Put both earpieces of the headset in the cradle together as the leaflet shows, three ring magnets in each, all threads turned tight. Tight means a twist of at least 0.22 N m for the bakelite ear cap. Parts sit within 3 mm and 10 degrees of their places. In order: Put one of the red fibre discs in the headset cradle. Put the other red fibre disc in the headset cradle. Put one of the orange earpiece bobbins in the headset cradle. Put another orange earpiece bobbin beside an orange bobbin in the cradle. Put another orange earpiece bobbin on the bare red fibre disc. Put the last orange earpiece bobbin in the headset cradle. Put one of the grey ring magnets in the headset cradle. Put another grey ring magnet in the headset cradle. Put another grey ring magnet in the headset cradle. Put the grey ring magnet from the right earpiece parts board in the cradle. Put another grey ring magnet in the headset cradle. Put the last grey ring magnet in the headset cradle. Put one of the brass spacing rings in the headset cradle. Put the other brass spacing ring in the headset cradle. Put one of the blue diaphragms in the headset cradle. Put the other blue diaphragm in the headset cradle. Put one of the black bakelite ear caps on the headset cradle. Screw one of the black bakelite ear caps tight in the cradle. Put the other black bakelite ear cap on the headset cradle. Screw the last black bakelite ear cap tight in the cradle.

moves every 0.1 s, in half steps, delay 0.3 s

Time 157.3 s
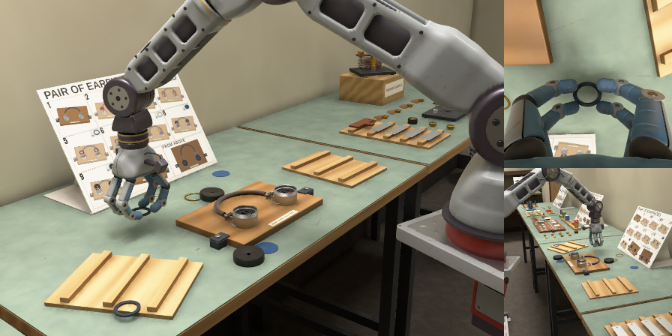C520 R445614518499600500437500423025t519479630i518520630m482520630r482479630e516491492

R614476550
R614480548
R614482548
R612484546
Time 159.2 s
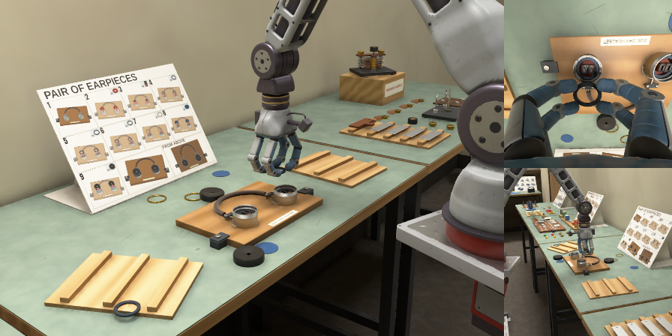C520 R510605544500600500437500423025t519479630i518520631m482519630r482479631e551468503

R520520482
R520526484
R515532488i500497498
R507528493
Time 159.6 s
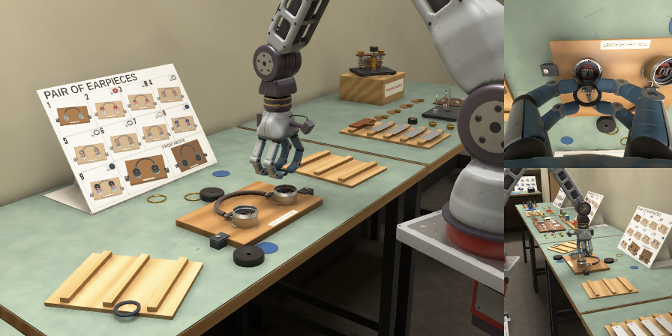C520 R512606543500600500437500423025t519479630i518520631m482519630r482479631e551468503

R502520498
R500510500
hold
Ri500497499r500504499
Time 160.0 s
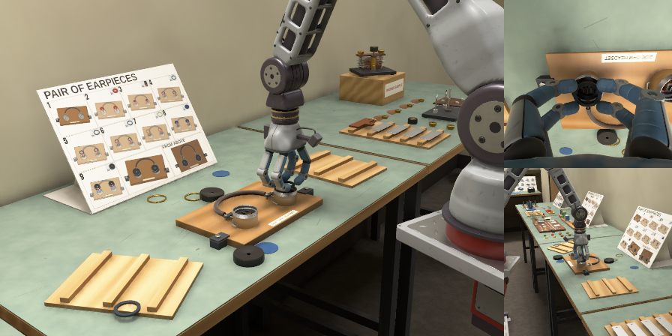C520 R515612540500600500437500423025t519479630i518519630m482519630r482479631e550469505

Ri500498499r500503499
Ri500499500m500499500r500501500
Rt500499500i500501500m500501500r500499500
hold
Rt500498500i500502500m500502500r500498500
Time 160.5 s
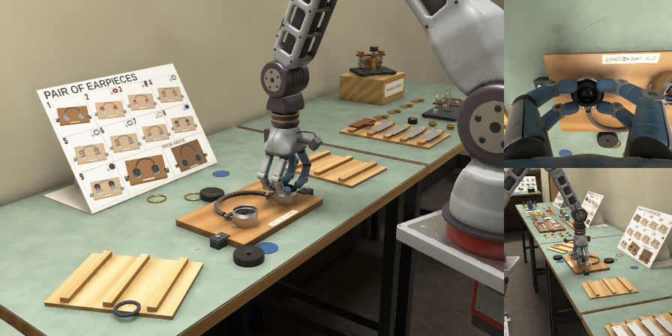C520 R515614540500600500437500423025t519479630i518519630m482519630r482479631e549470506

Rt500498500r500498500
Rt500497500i500503500m500503500r500497500
Rt500498500
hold
hold
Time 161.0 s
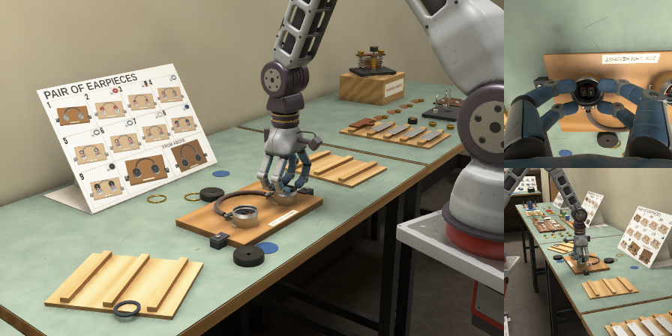C520 R515614540500600500437500423029t519477630i518521631m482521630r482477631e549470506

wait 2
R498494498t500499500i500501500m500501500r500498500
R495486492
R481476470i500502500m500502500r500499500
R462472446500496500500m500502500
R443476418500492500500
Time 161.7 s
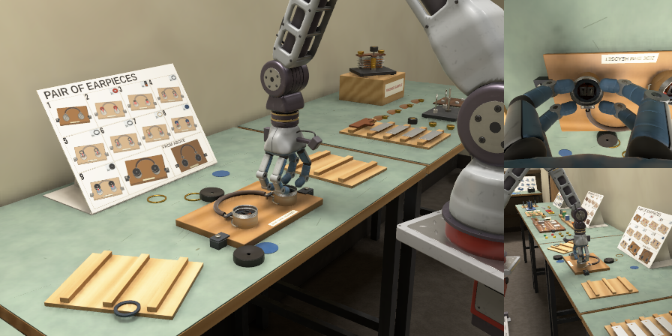C520 R514612539500600500437500423033t519475630i518524631m482524630r482474631e550469505

R431486401500490500500i500501500
R426494391500488500500
R426498389498486500500
R424502390498484500500
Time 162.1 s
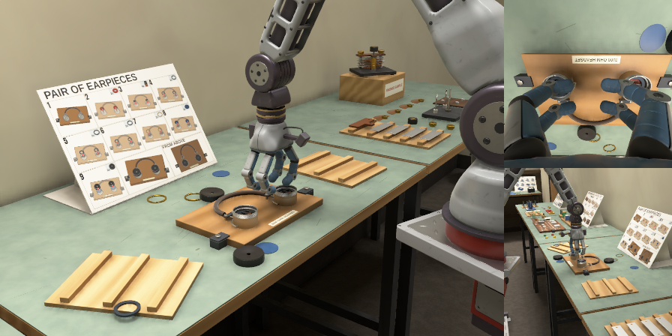C520 R505608526500600501440501420035t519474630i518525631m482525631r482474631e548466497

R424506390498482502500
R426510389498482502500
R426510391498482500500
R424514392498482500500
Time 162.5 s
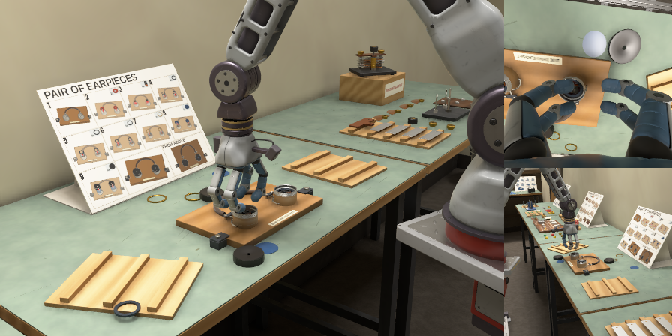C520 R487608499500600501450501413036t519474630i518526631m482526631r482474631e537467480

R424514392498484502500
R426516391498484502500
R428518391500484500500
R428522395500486500500
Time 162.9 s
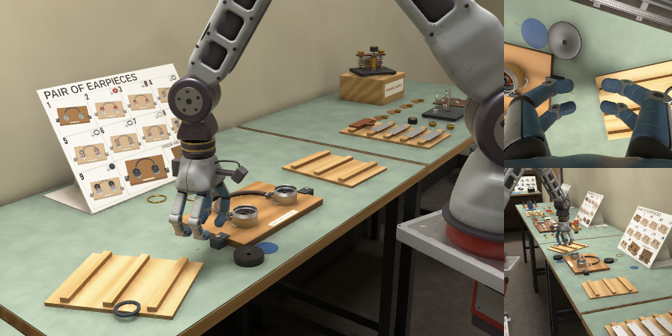C520 R470610476500600500462500408036t519474630i518526631m482526631r482474631e527473468

R431524401498488500500
R441524416498492502500
R454522433498494502500
R469520453
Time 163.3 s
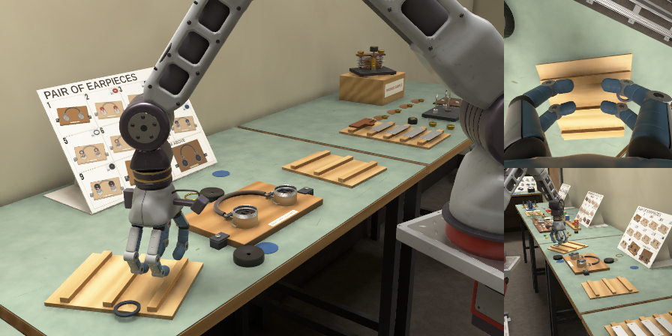C520 R457614456500600501471501404036t519474630i518526631m482526631r482474631e520479458

R481518472
R491512487
hold
hold
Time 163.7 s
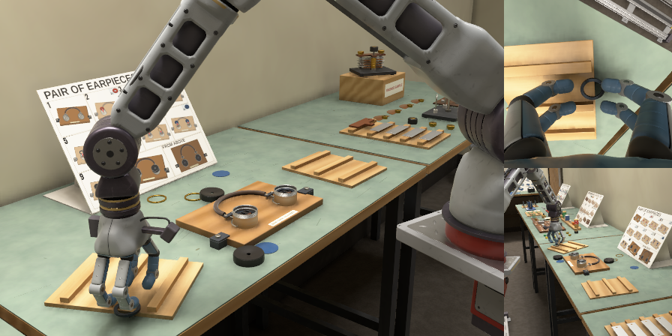C520 R447619442500600500475500403036t519474630i518526631m482526631r482474631e512489449

hold
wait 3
R500502500500506500500
R500506500500520500500
R498510500500522500500
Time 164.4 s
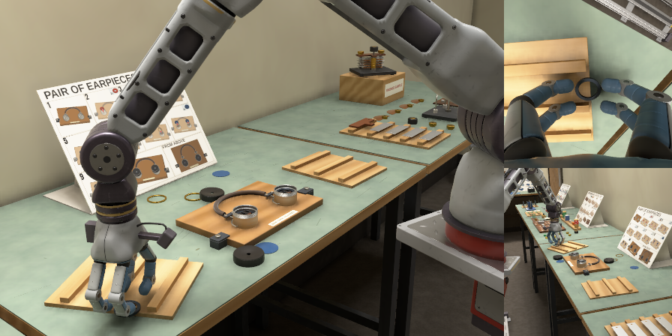C520 R447620441500600500475500403036t519474630i518526631m482526631r482474631e512489449

R498510500
R500508500
R500508500
R500510500
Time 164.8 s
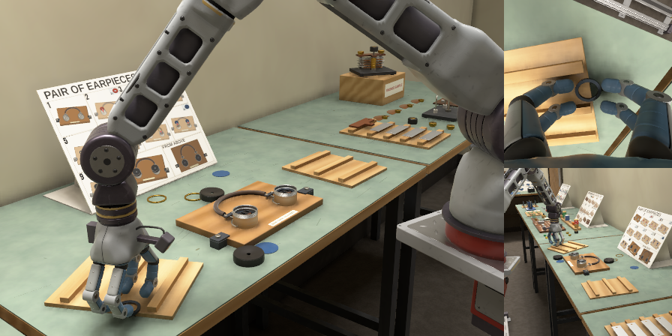C520 R447621442500600500464500407036t519474630i518526631m482526631r482474631e511490449

R500510500
R500508500
R500508500
R500500500
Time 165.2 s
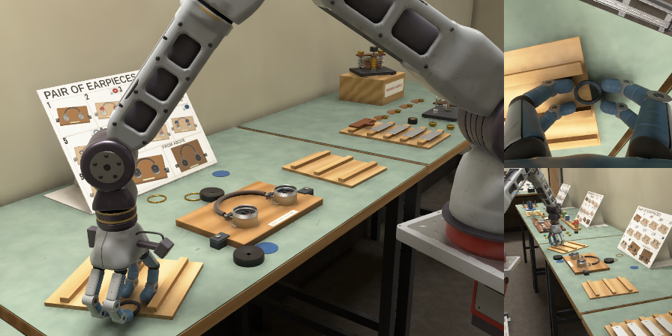C520 R447623442500600500464500407036t519474630i518526631m482526631r482474631e510491449

hold
hold
hold
hold
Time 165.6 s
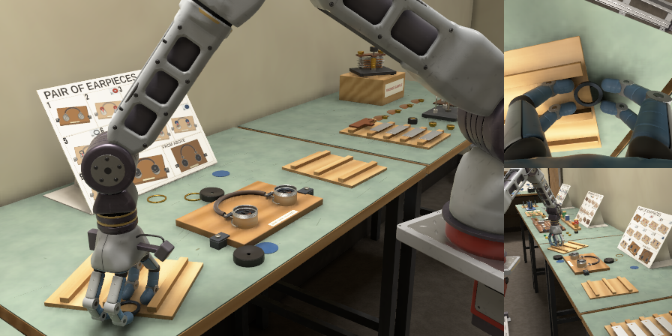C520 R447624442500600500464500407036t519474630i518526631m482526631r482474630e510491449

hold
Rt500501500i500499500m500499500r500501500
Rt500505500i500495500m500496500r500504500
Rm500495500r500505500
Ri500495500m500495500r500505500
Rt500502500i500496500m500495500r500505500
hold
Rt500502500i500499500r500500501
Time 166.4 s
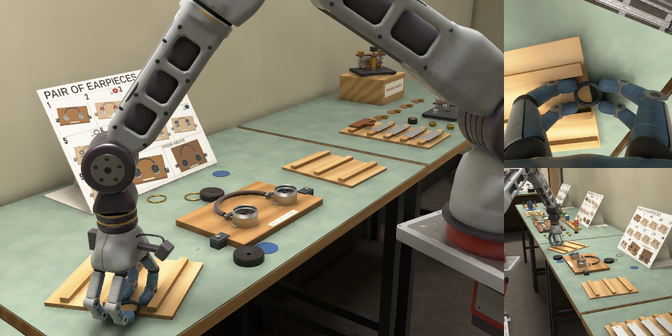C520 R447624442500600500464500407027t519479630i518522631m482522631r482478630e510491449

Rt500499500i500497499m500497499r500502499
Rt500500499i500496498m500497498r500503498
hold
Ri500497498
Ri500498499r500503499
Rm500498499
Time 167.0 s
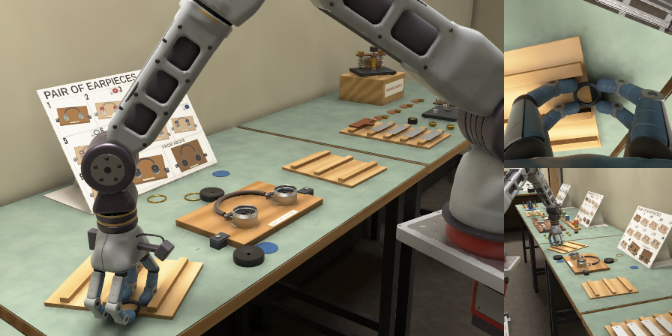C520 R447624442500600500464500407025t519479630i518519631m482519631r482480630e510491449

hold
R500494502
R502486504
R510470521500502500500
R521456544500504500500
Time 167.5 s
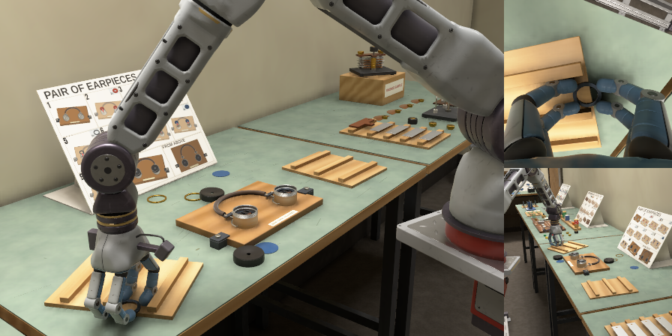C520 R447623442500600500464500407025t519479630i518519630m482519630r482480630e510491449

R536450573500508500500
R546454594500510498500
R554458607500512498500
R556466611502514500500
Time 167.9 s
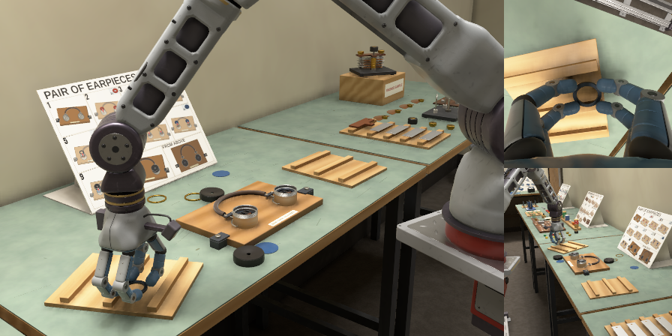C520 R450617448499600500462500408025t519479630i518519630m482519630r482480630e514486452

R558470612502516500500
R558476612500518498500
R558478612500518498500
R558482612502516498500
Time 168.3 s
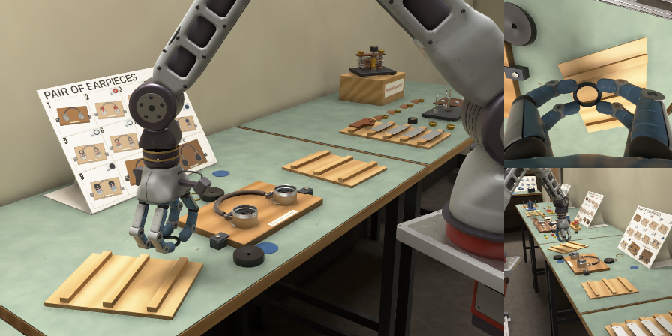C520 R463607474499600500451500413025t519479630i518519630m482519630r482480630e526474467

R558486610502514500500
R558492606502512500500
R552496593502510500500
R546502575500508498500
